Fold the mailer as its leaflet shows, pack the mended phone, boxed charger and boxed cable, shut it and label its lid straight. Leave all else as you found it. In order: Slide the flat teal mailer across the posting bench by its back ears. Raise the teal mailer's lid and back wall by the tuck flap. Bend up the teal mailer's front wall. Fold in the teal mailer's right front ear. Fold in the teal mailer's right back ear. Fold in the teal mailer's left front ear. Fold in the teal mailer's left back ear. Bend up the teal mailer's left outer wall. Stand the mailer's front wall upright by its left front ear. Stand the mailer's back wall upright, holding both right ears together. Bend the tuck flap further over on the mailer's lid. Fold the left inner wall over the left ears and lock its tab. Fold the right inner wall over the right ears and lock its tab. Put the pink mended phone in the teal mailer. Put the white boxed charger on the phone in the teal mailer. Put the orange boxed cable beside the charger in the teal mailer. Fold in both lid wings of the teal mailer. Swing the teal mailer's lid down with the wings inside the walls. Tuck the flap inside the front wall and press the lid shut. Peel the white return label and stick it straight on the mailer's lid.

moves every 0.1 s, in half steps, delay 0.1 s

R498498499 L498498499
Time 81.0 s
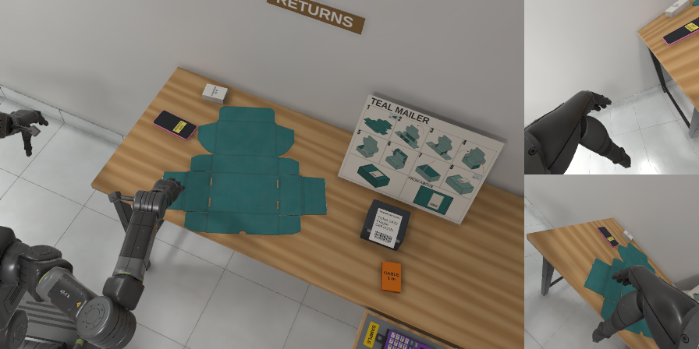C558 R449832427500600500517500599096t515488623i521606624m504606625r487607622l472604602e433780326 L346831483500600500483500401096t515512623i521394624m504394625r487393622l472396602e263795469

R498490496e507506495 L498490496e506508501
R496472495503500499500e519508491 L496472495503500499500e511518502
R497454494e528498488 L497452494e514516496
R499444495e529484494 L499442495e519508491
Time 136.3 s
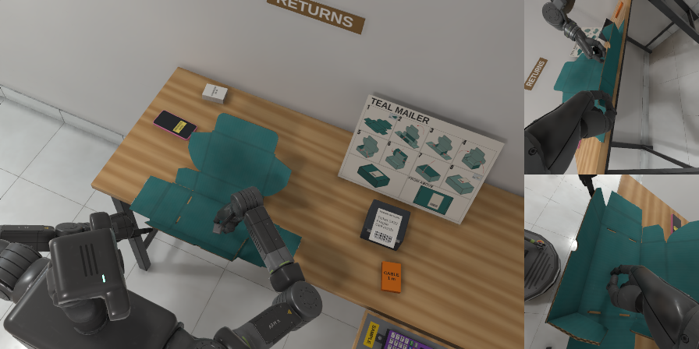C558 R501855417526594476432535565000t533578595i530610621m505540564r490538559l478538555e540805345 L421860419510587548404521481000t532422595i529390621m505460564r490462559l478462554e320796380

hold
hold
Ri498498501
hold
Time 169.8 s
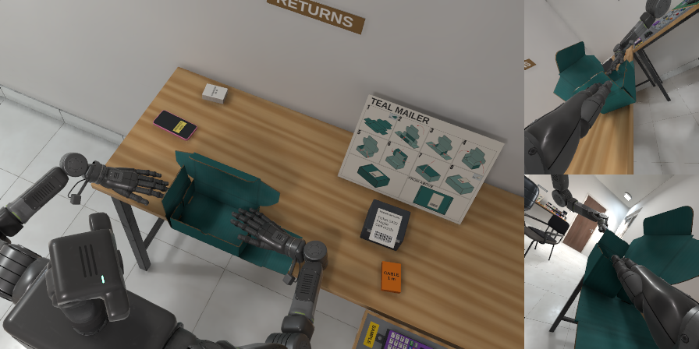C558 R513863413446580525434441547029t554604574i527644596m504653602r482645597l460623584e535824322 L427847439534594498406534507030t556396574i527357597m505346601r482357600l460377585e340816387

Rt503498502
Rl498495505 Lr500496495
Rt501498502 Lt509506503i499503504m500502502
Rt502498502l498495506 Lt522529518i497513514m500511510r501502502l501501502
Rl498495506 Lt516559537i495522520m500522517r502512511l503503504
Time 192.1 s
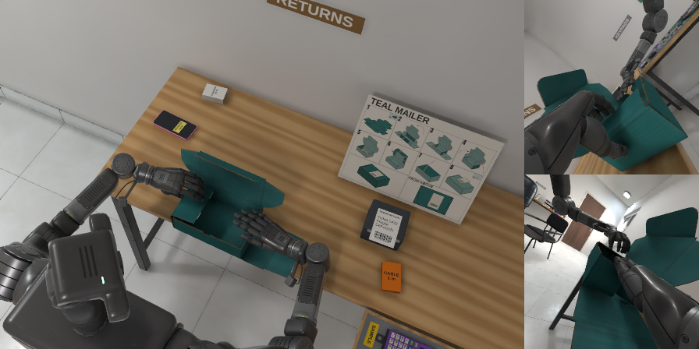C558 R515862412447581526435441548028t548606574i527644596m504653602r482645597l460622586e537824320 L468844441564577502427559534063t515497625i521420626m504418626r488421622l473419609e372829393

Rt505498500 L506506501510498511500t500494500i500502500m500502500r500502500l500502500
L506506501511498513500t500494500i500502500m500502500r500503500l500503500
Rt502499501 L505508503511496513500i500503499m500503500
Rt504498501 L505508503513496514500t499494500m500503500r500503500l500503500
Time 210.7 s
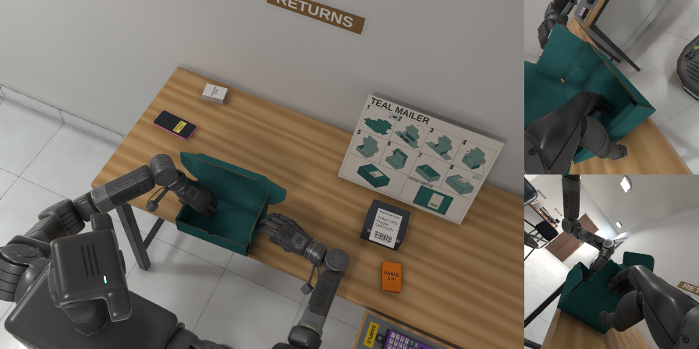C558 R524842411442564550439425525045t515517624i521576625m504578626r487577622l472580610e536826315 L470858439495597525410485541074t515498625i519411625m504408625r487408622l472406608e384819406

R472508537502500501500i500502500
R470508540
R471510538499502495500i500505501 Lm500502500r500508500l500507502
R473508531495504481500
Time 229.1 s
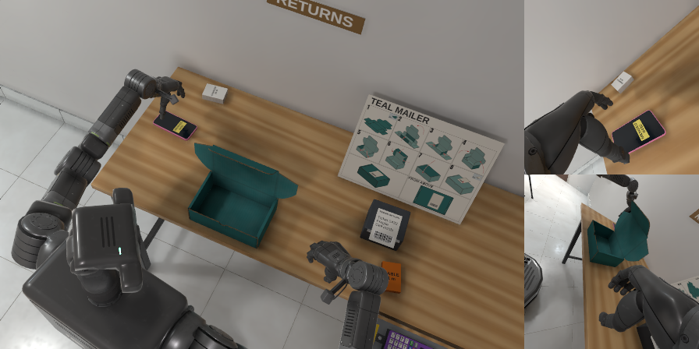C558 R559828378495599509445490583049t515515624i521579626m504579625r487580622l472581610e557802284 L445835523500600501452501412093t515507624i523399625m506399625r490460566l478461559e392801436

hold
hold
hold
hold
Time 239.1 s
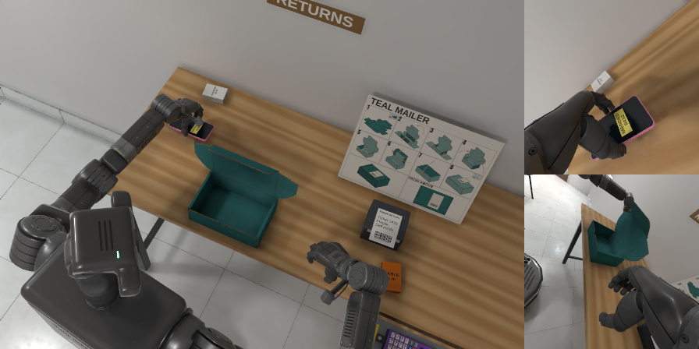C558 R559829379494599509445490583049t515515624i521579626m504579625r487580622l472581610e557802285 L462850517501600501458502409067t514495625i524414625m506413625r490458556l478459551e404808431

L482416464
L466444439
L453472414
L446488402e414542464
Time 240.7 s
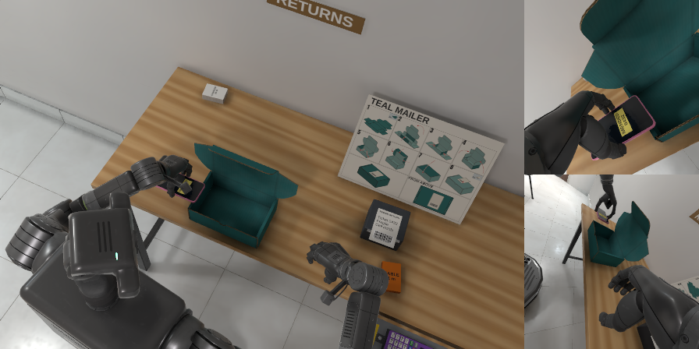C558 R559829378495599509445490583049t515515624i521579626m504579625r487580622l472581610e557802285 L460835446500600501458501409067t514495625i524414625m506413625r490458556l478459551e381828411

L608498454
L611498456498500499500e604494500
L608500459e588476516
L603506463e576464528
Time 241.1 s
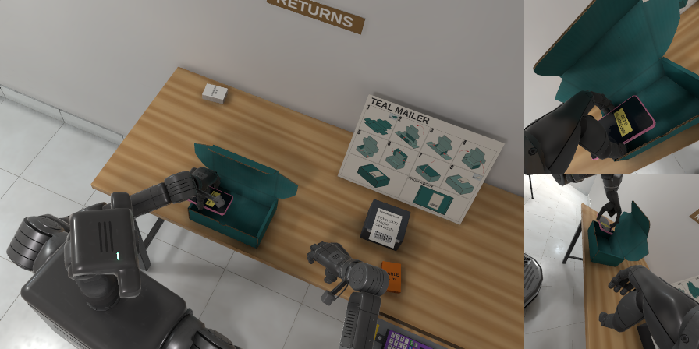C558 R560829378494599509445490583049t515515624i521579626m504579625r487580622l472581610e557802285 L483836437500600500458500409067t515495625i524414625m506413625r490458556l478459551e403829411

L582528478e552476514
L552564498e522498494
L527588513e496514484
L511594520e485518482
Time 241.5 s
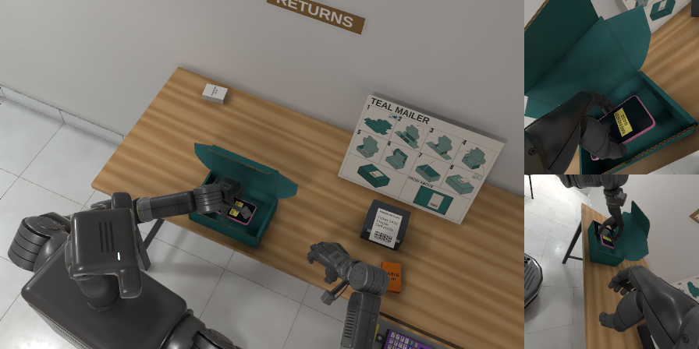C558 R560829378494599509445490583049t515515624i521579626m504579625r487580622l472581610e557802285 L498844434499600500458499409067t515495625i524414625m506413625r490458556l478459551e414825413

L503580518e484516484
L499558509e487512486
L496532502e492508490
L496512500e496504495
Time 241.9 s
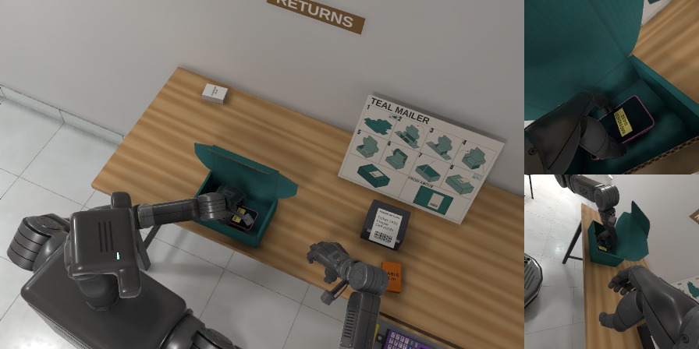C558 R559829378495599509445490583049t515515624i521579626m504579625r487580622l472581610e557802285 L499859436500600499458499409067t515495625i524414625m506413625r490458556l478459551e411828410

Le498502499
hold
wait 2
L497500501500498500500t501490500i499504500m500504500r500499500
Lt500497500i500501500m500501500r500499500
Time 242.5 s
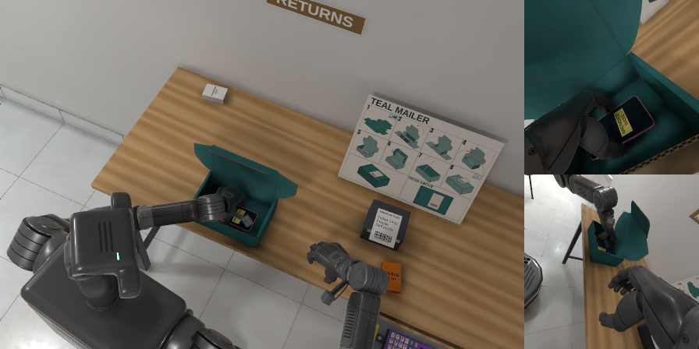C558 R559829378494599509445490583049t515515624i521579626m504579625r487580622l472581610e557802285 L499860436500600500458500409067t515495625i524414625m506413625r490458556l478459551e411828410

L498500499500500500500t500501500i500499500m500499500r500501500
Lt500501500i500499500m500499500r500501500
Lt500502500i500498500m500498500
Lt500502500i500497500m500497500
Lt500505500i500494500m500493500r500500501l500501501
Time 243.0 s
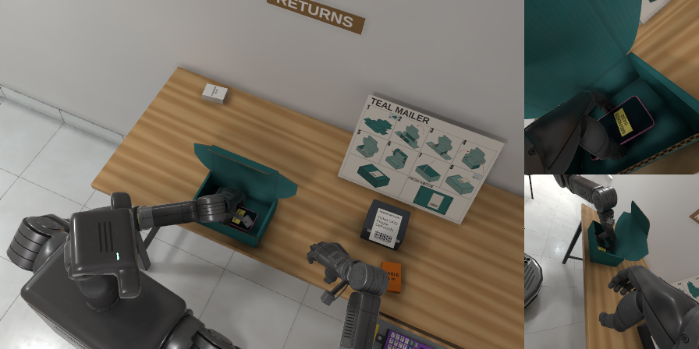C558 R559829378494599509445490583049t515515624i521579626m504579625r487580622l472581610e557802285 L499860436500600500459500409071t515497624i524412625m506412625r490458556l478459551e411828410

Lt500503500m500492500r500502503l501503503
Lm500492500r500501506l501502505
hold
Lr500500503
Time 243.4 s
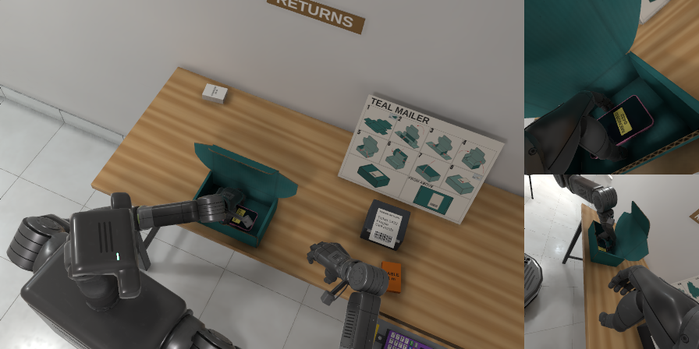C558 R559829378494599509445490583049t515515624i521579626m504579625r487580622l472581610e557802285 L499860436500600500459500409081t514501624i524406625m506404625r490460560l479461555e411828410

Lr500500502l500499503
L497494501r500500502
L497474498r500500502l500500503
L496446495m500502500r500500502
L492414486m500503500r500500502
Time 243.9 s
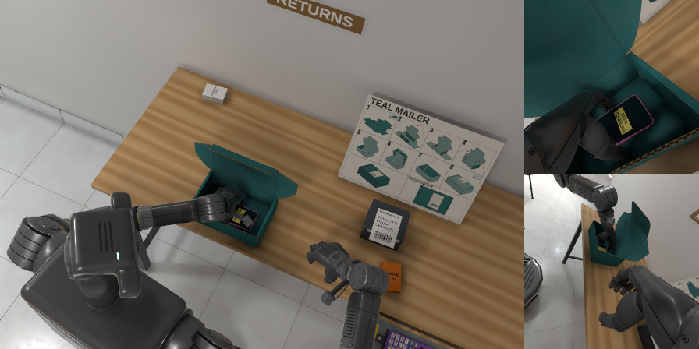C558 R559829378494599509445490583049t515515624i521579626m504579625r487580622l472581610e557802285 L499858436500600500459500409082t514501624i524406625m507403625r490459564l478460558e411828410

L486396480
L468404488500498500500e505476531
L446428501500494500500e478470545
L418460522500490500500e441480542
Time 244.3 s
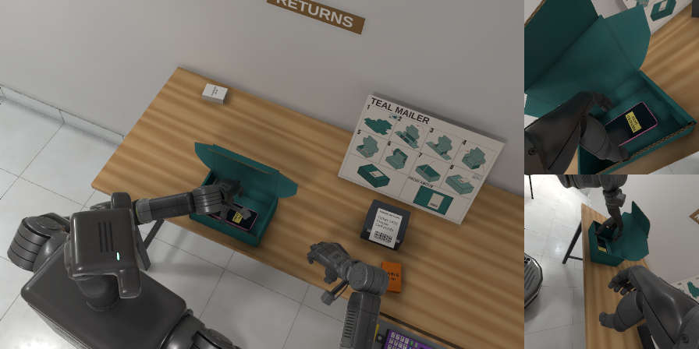C558 R559829378494599509445490583049t515515624i521579626m504579625r487580622l472581610e557802285 L496840433501600500459500409080t514501624i524406625m506405625r490459566l478461559e413825414

L396484535499488502500e416492525
L385498542499488502500e402500513
L384498544500488500500
L389500544500488500500
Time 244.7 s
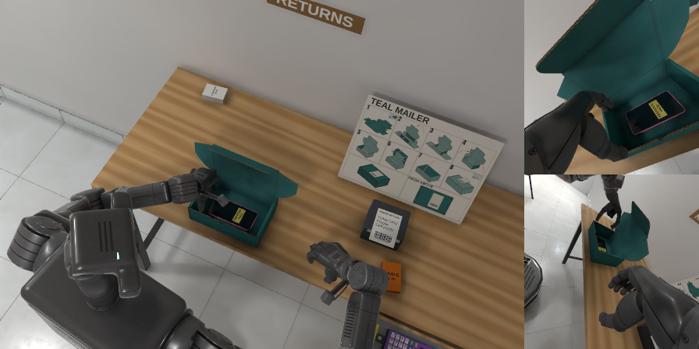C558 R559829379495599509445490583049t515515624i521579626m504579625r487580622l472581610e557802285 L477835439500600500466500406080t514501624i524406625m506405625r490459566l478461559e398822419

L391498548500486500500
L398498556500486500500
L403500566500486500500
L411500578501486503500e422468503
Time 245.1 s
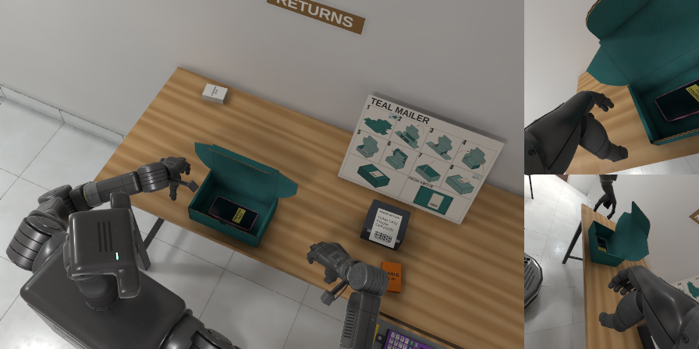C558 R559829378494599509445490583049t515515624i521579626m504579625r487580622l472581610e557802285 L456835449501600500475501403080t514501624i524406625m506405625r490459566l478461559e377821419

L420500585501488503500e434464506
L427498594500488500500e446466505
L429498598500486500500e456470504
L431498599501486498500e473480503
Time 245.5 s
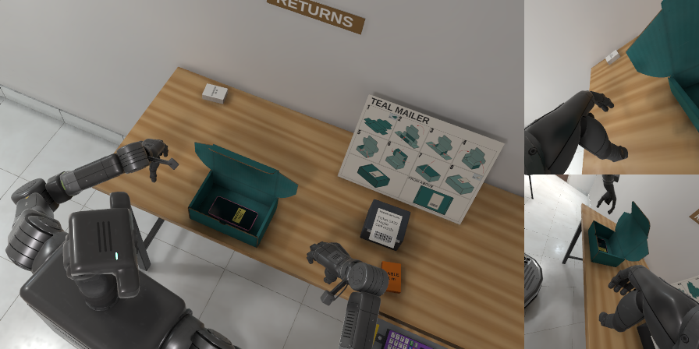C558 R559829378495599509445490583049t515515624i521579626m504579625r487580622l472581610e557802285 L439836466500600500483500401080t514501624i524406625m506405625r490459566l478461559e363814419

L433498600503486499500e482484503
L434500598502488501500
L434498598502488501500
L433498600503486499500
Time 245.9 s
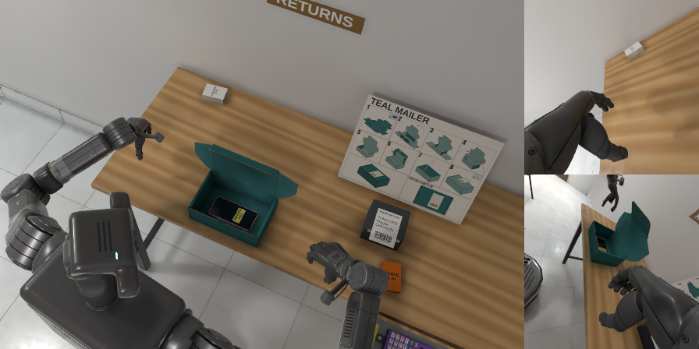C558 R559829378495599509445490583049t515515624i521579626m504579625r487580622l472581610e557802285 L425836485500600501492501400080t514501624i524406625m506405625r490459566l478461559e359810420

L433498600501486498500
L433498600500486500500
L431498599502486501500
L434498598502486501500
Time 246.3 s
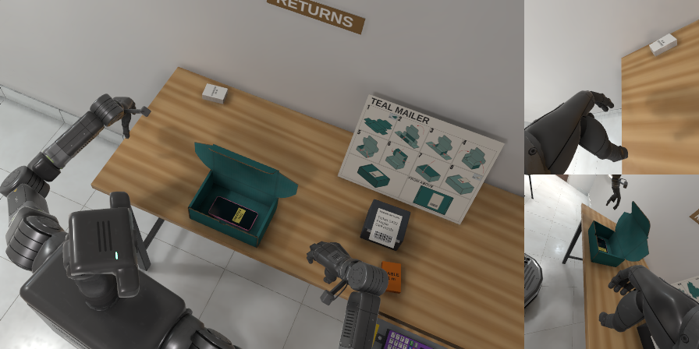C558 R559829378495599509445490583049t515515624i521579626m504579625r487580622l472581610e557802285 L412836506500600500502500400080t514501624i524406625m506405625r490459566l478461559e360806424

L433498600502486501500
L434498598502488501500
L439498592503488499500
L461498558
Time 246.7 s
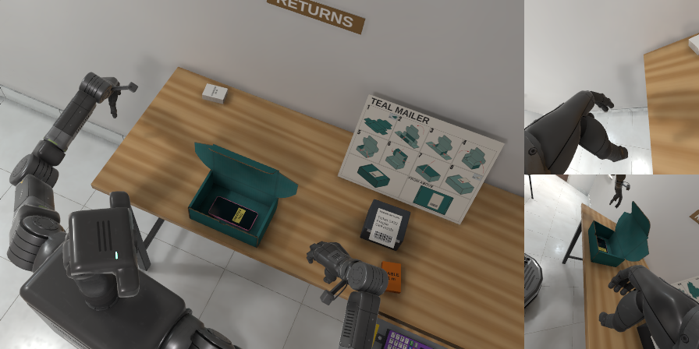C558 R559829379495599509445490583049t515515624i521579626m504579625r487580622l472581610e557802285 L398836526500600500511500401080t514501624i524406625m506405625r490459566l478461559e367801431

L487498522
hold
L501496498
hold
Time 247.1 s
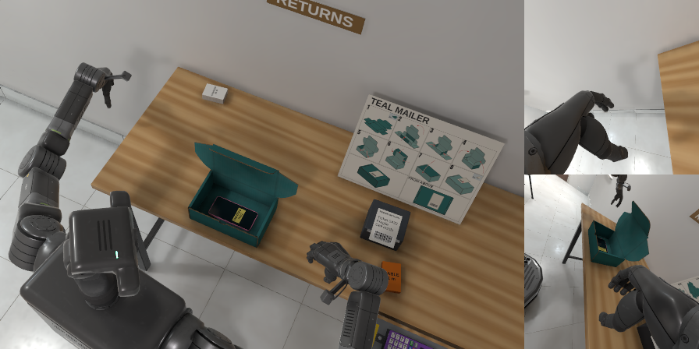C558 R559829379495599508445490583049t515515624i521579626m504579625r487580622l472581610e557802285 L393836534501600501514501401080t514501624i524406625m506405625r490459566l478461559e371797435

hold
hold
hold
L502496497
hold
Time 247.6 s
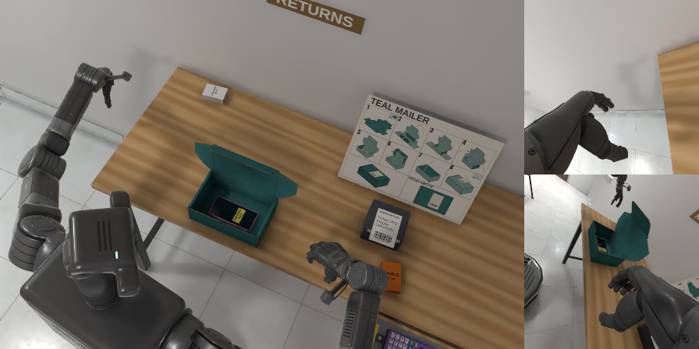C558 R559829379495599509445490583049t515515624i521579626m504579625r487580622l472581610e557802285 L393836534500600501514501401080t514501624i524406625m506405625r490459566l478461559e371797434

hold
hold
B501501496
B505504485
B510508469
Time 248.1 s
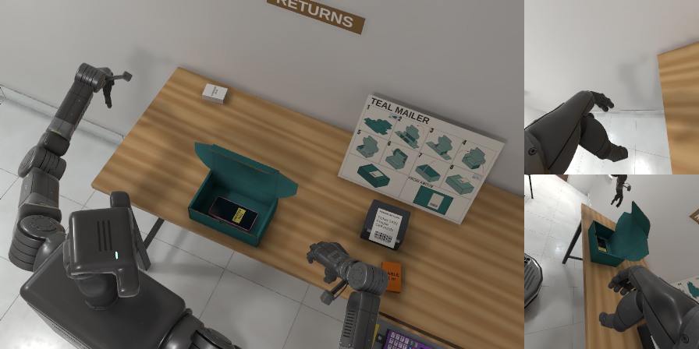C558 R559829378495599509445490583049t515515624i521579626m504579625r487580622l472581610e557802285 L394835534500600502514501401080t514501624i524406625m506405625r490459566l478461559e371797435

B514512454
L500502504499500502500 B518515442
B520517435
B521518432
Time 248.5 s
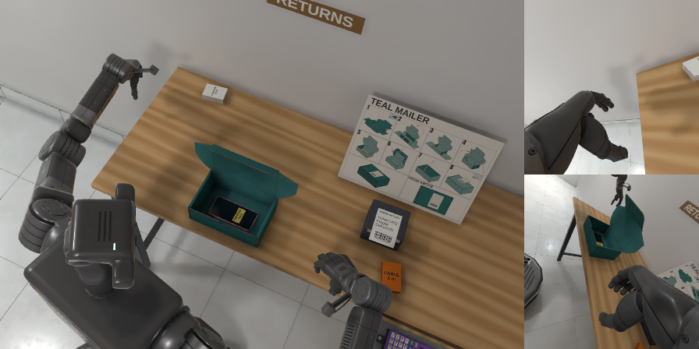C558 R564829369496599509456490589049t515515624i521579626m504579625r487580622l472581610e549802277 L419835545500600502501502400080t514501624i524406625m506405625r490459566l478461559e385797450

B521517434
B519516440
B516513447
B512510461
